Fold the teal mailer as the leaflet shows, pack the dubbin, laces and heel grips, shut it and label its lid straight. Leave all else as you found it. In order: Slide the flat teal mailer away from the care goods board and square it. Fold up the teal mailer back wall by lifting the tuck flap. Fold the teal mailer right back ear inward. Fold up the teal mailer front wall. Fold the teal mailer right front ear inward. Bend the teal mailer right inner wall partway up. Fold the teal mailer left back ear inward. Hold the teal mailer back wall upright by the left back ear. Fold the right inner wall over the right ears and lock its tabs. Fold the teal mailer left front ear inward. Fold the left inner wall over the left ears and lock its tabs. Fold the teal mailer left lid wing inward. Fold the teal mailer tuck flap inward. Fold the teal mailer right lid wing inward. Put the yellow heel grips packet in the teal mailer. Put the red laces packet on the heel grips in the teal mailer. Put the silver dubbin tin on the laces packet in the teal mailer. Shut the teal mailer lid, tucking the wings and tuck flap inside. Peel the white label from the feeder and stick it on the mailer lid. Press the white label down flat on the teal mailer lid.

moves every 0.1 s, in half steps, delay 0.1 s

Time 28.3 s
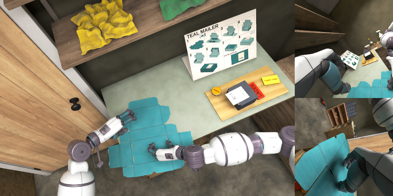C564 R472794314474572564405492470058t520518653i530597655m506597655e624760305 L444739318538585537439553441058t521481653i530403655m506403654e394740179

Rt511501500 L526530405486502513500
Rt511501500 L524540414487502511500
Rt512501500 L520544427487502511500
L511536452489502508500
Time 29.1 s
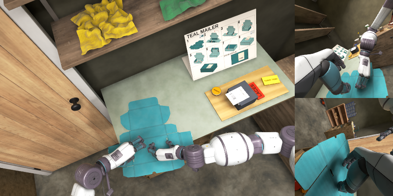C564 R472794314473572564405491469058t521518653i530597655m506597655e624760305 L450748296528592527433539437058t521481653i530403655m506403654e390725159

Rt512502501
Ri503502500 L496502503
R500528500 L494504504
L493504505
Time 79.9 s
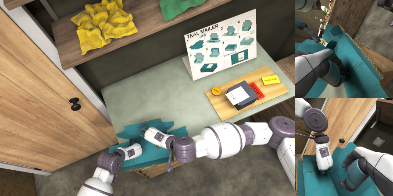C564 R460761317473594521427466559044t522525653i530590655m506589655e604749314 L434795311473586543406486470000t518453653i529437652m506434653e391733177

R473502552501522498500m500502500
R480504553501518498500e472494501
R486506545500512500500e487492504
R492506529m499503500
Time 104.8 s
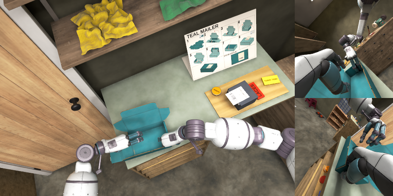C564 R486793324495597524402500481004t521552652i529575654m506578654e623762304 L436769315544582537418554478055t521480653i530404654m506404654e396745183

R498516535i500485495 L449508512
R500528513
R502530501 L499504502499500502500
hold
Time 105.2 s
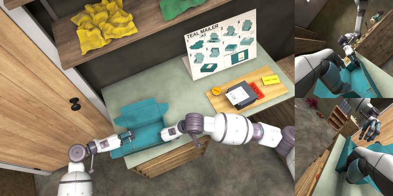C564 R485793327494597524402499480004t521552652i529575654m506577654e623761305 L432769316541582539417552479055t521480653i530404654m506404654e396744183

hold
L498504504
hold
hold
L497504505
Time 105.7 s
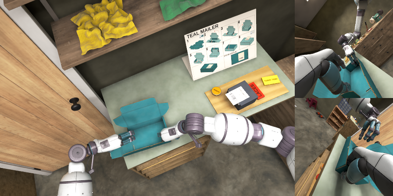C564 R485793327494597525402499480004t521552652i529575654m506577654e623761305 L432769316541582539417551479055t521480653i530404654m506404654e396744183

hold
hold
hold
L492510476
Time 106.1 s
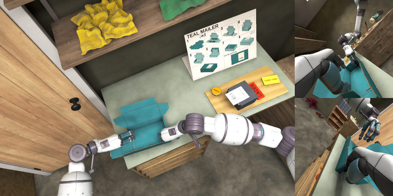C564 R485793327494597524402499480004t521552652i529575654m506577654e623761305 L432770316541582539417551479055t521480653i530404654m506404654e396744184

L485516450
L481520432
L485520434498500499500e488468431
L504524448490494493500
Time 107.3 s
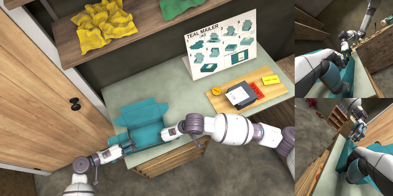C564 R485793327494597525402499480004t521552652i529575654m506577654e623761305 L432785307548584526427555459055t522480653i530404654m506404654e396746176

L528502564494502499500
L544500550494502499500
L557502534494500499500
L563502512494500499500
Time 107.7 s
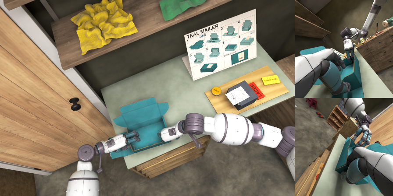C564 R485793327494597524402499480004t521552652i529575654m506577654e623761305 L442785317549584521427553457056t522481653i530404654m506404654e399750187

L562504494496502500500
L546504485e497496485
L523504487
L479502505502500501500
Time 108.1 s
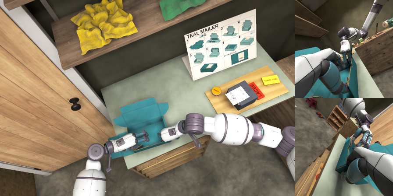C564 R485793327494597524402499480004t521552652i529575654m506577654e623761305 L450785315549585520427552457056t520481653i530404654m506404654e399749185

L441502519503502504500t501498499
L415502512504504506500
L406502494504504506500t501500500e489482503
L406492490504504506500e487476500
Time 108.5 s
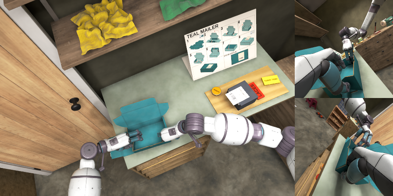C564 R485793327494597524402499480003t521552652i529575654m506577654e623761305 L435785316547586521424551460054t521479653i530404654m506404654e398748188

L407482493504504506500e487474507
L409488489504504506500
L408500482503504508500
L409512476503504508500
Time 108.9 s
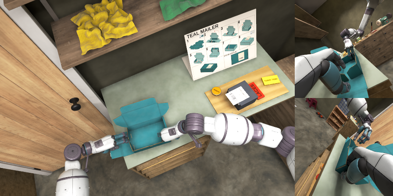C564 R485793327494597524402499480004t521552652i529575654m506577654e623761305 L417783313544587522421549464055t521480653i530404654m506404654e396744188

L414514476503504508500
L443514484e495488502
hold
hold
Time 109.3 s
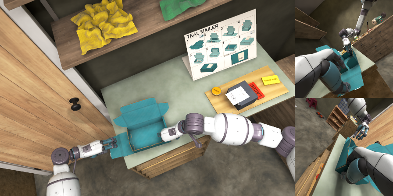C564 R485793327494597524402499480004t521552652i529574654m506577654e623761305 L405784309541588523419547466055t521480653i530404654m506404654e395742188

hold
L498504504500500500500
hold
L495520502501502503500
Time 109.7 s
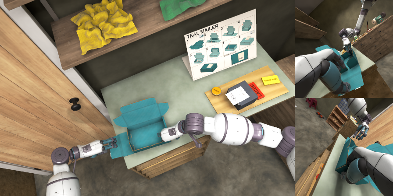C564 R485793327494597524402499480004t521552652i529574654m506577654e623761305 L405785309541588523418547466055t521480653i530404654m506404654e395742188

L489550499504506506500
L493570501504506505500
L506564505504504497500
L522542514504502493500
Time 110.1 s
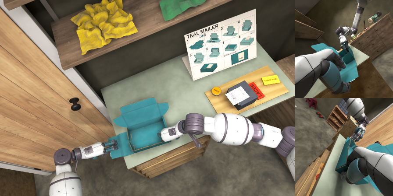C564 R485793327494597524402499480004t521552652i529574654m506577654e623761305 L405795309540588524417546470055t521480653i530404654m506404654e398747190

L533518519504502493500
L531486518505502491500t500498500i500502500m500503500e503504504
L520448510508502484500t500496500m500501500e496494498
L515428506511504479500t501490499i499506500m500502500
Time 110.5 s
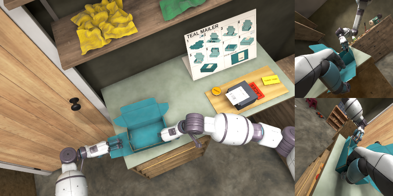C564 R485793327494597524402499480004t521552652i529575654m506577654e623761305 L411792311547584527420553473053t521479653i530406654m506406654e399749191

L528432507513504475500t501484498i499508499m500503499
L545442514513504475500t501488498i500506499
L556450518512504481500t500505501i500497501m500500501
L565456522509504487500t499511502i500494501e505512498
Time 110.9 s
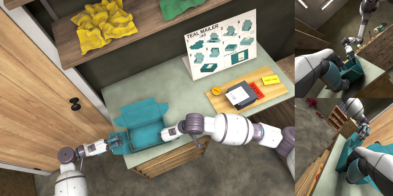C564 R485793327494597524402499480004t521552652i529574654m506577654e623761305 L419778313560573533428567481039t522469652i530412654m506408654e400751190

L571464523506502492500t499512502e504508500
L574472527t500507501e505510503
L574480531t500503500e509512509
L568496530500500500500e509514514
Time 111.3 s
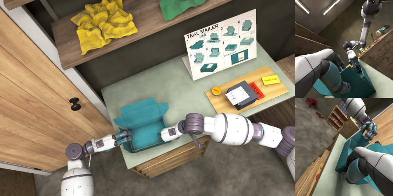C564 R485793327494597525402499480004t521552652i529575654m506577654e623761305 L434771318562571534430569483055t521482654i529407655m506407655e401753191

L552510525t500499499e508512511
L532520516499500502500t500496499e506510505
L520522510500500500500t501491500
Lt503489500
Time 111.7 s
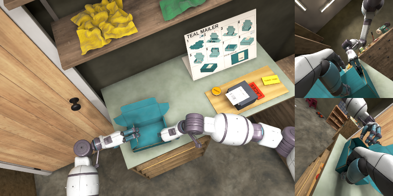C564 R485793327494597525402499481004t521551652i529574654m506576653e623761305 L440771320559573534428567482060t519487653i529407655m506407655e401753192

Lt503487500
L510516507t503485500
Lt503484499
Lt504482499
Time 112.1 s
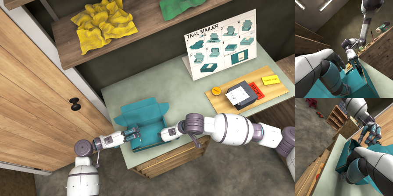C564 R485793327494597525402499481003t521551652i529574654m506576653e623761305 L440772320559573534427566482058t519485653i529407655m506407655e401753192

Lt504481499
Lt505480499
Lt506479498
Lt507479498
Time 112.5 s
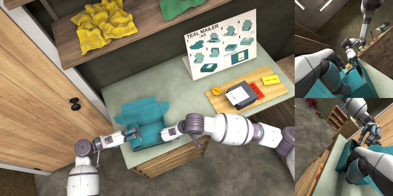C564 R485793327494597524402499481003t521551652i529574654m506576653e623761305 L440772320559573534427567482056t519483654i529407655m506407655e401753192

L512512506500500496500t504490499i500503500m500503500
L512516508496500503500t503495500i500506500m500507500
L510518507493500510500t503496500i500509500m500510500
L507520508493500514500t503497500i500510500m500511500
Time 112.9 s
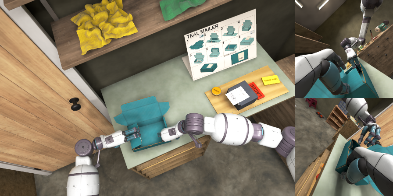C564 R485793327494597524402499481003t521551652i529574654m506576653e623761305 L441773321553578532423561480047t518482653i529414655m506415655e400751193

L504522506493498514500i500511500m500511500
L501522507493498514500i500510500m500506500
L497522505492498516500i500506500m500506499
L497522505492498516500t503498500i500501499m500501499
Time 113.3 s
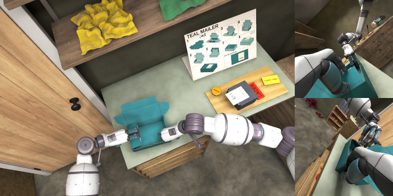C564 R485793327494597524402499481003t521551652i529574654m506576653e623762305 L440775321542586529416549476032t519476653i529424655m506424655e398747193

L495522504492498516500t503491499i500504498m500503498
L494520504491498518500t503482497i500510496m500505498
L494516504492498520500t504476495i500515495m500508497e490474506
L499508502489496526500
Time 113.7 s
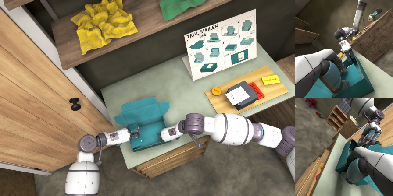C564 R485793327494597524402499481003t521551652i529574654m506576653e623761305 L438777321529593524410535472010t520464651i529436650m506430652e397743194

L504500500486496531500i500506498
L504500497484494535500t503484496i500506499m500507499
L495502497487494534500i500506499
L488506496493496523500t501497500i500499501m500500501
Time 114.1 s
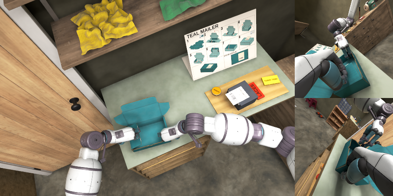C564 R485793327494597524402499481003t521551652i529574654m506576653e623761305 L439776320508598517406513467000t522453649i530439650m506437651e394736196

L488508498495498513500t500506503i500488503m500489503
L487510500496500507500t499510504i500483504m500484504
L488512501497500505500t499507503i500485504m500490502
L491524500t500507502i500483504m500493501
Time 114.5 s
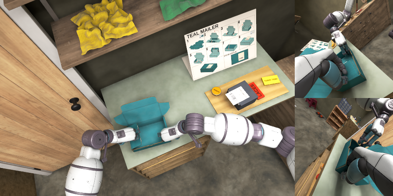C564 R485793327494597524402499481003t521551652i529574654m506576653e623761305 L436777319500599515406505467015t521461653i530428653m506423654e394735197

L493534501t500507500i500481502m500493500
L493542501t500510500i500478501m500490500
L492542498499500497500t500509500i500482500m500491500
L489544490502500492500i500488500
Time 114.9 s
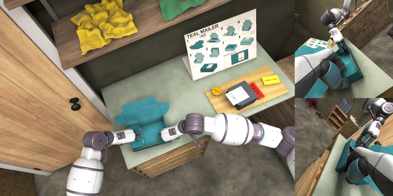C564 R485793327494597524402499481003t521551652i529574654m506576653e623761305 L435783318501599515406506466039t521470653i530405655m506415653e394737196

L487546482502500492500i500502500e497506471
L484548478498500504500i500509500e494498477
L481540481495498513500i500510500m500501501
L472528484494498515500
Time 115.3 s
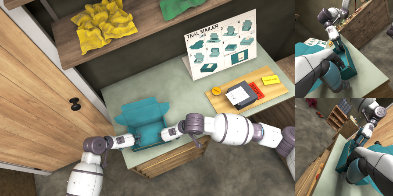C564 R485793327494597524402499481003t521551652i529574654m506576654e623762305 L433791314500599515406505466043t521472653i530409655m506409655e393737191

L467518485495500511500t500498500i500501500m500501500
L476520490498500508500t500496500i500502499m500502499
L487522495500500509500t500496500i501503499m501503499
L495522497500500509500t500496500i501501499m501502499
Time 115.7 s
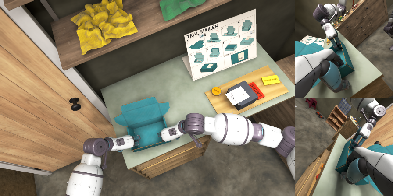C564 R485793327494597524402499481003t521552652i529575654m506577654e623762305 L431791313494599516406500466047t521469653i529402655m505401655e393736189

L498520499500502509500t500497500i501500500m501501500
L500520500500502509500t500497500m501501500
L501514503501502507500t500497500i500500501m500501500
L504512505503500508500
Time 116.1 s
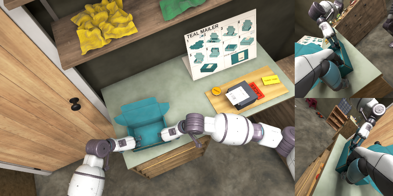C564 R485793327494597524402499481003t521552652i529575654m506577654e623762305 L432793313490598518406497467045t522465653i530400655m505400654e393736189

L506510505503500508500t500498500
L508506506504500506500t500498500i500501499
L505504507502502505500
hold
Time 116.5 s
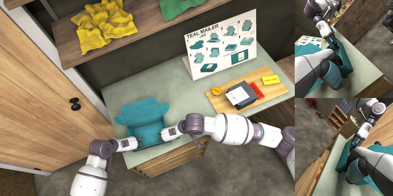C564 R485793327494597524402499481003t521552652i529575654m506577654e623762305 L433793313486597520406494467043t522463653i530400654m505401654e393736189

Lt500499500
L498504504500500500500
Lt500499500
Lt499498500
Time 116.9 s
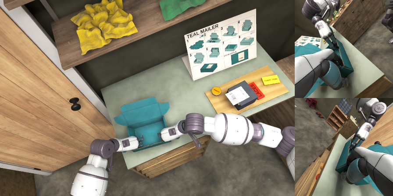C564 R485793327494597524402499480003t521552652i529575654m506577654e623762305 L433793314486597520406493468042t522463653i530400654m505401654e393736189

hold
hold
L485504499503502490500t500498500
L475504496507504481500
L471506494509506473500t500498500
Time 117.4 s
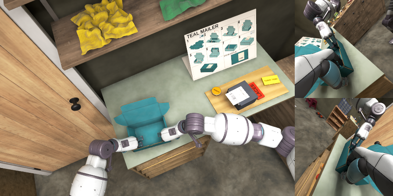C564 R485793327494597524402499480003t521552652i529575654m506577654e623762305 L432793313492597522405499469040t521460653i530400654m505400655e393736187

L477506497509508469500t500498500i500501500
L482506500511508465500i500501500m500501499
L486504502509508469500t500498500i500501500m500501499e507516490
L496504503502502492500
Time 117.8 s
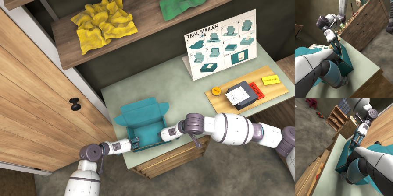C564 R485793327494597524402499480003t521552652i529575654m506577654e623762305 L430794313516594529406524475039t522458653i530398654m505398654e394740184

L508502506493494519500t500498500
L519502507489490535500i500501500m501500500
L519502507489490535500t500498500
L511502505493494523500
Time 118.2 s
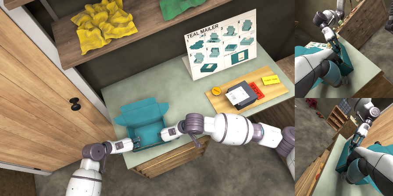C564 R485793327494597524402499480003t521552652i529575654m506577654e623761305 L432793313494597523405502469037t522456653i530398654m506398654e393736186

Lt500498500
L496504503
Lt500498500
hold
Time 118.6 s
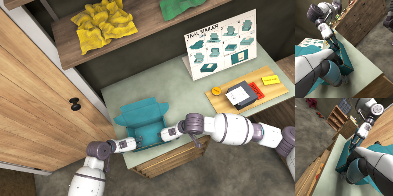C564 R485793327494597524402499480003t521552652i529575654m506577654e623761305 L432793313492597523405500469035t522454653i530398654m506398654e392735187

Lt500502500
L503504504498500504500t500497498i500505500m500502500
L506504505497498505500t501490496i500509500m500504500
L508504506496498507500t502483494i500513499m500507499
L506504505497498510500t501488496i500510499m500505499
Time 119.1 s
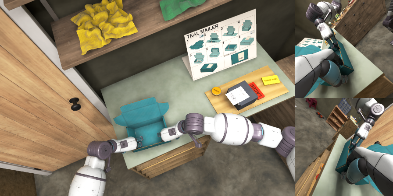C564 R485793327494597524402499480003t521552652i529575654m506577654e623761305 L433793314490597522405497468027t522449651i530403654m506401654e393735188

Lt501488495
Lt501486495i500508499m500503500
L501502503t502484494i500509499m500504500
L499502502t502483494i500510499
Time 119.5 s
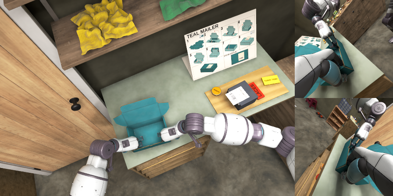C564 R485793327494597524402499480003t521552652i529575654m506577654e623761305 L433793314486597521406493467021t522447651i530406654m506406654e392735189

L498504504t502482493i499511498m500504499
L498504504t502482493i499512498
L496504503t502481492i499513498m500505499
Lt502480492i500514498m500505499
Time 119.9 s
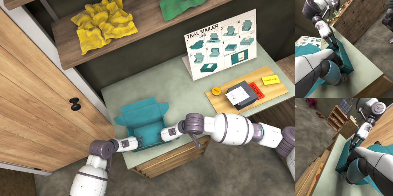C564 R485793327494597524402499480003t521552652i529575654m506577654e623761305 L432793313486597521406493467018t522445651i529407654m506406654e392735188

Lm500506499
Lt502481492i500514498
Lt502480492m500506499
Li500513498
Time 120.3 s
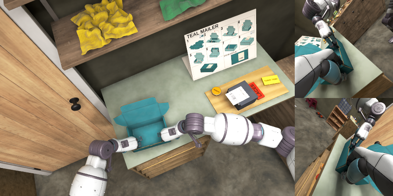C564 R485793327494597524402499480003t521552652i529575654m506577654e623761305 L432794313486597521406493467012t522443650i530411654m506410653e392735188

L503502504t502481492i500512497m500505499
Lt502481492i500511497m500505499
Lt502481492m500504499
L504502505i500508498
